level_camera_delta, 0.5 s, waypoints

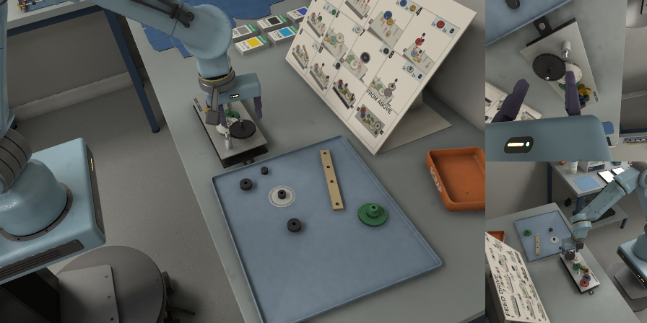R -96 500 589, 1 100 1, -99 1 -17, 63. Base. Camera 589, -9 73 68, 99 12 0

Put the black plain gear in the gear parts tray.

R499524501499500500500 B500500500
